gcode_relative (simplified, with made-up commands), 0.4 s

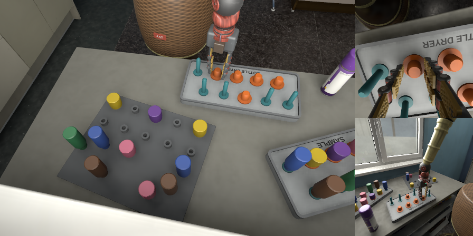R 337 303 54, 1 0 -100, -1 100 0, 40. Base. Camera 932 406 711, -46 -22 -86, -37 93 -4

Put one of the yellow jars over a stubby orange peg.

G91 G1 X18.8 Y0.8 Z63.4 A0.0 B0.0 C0.0 S39.8
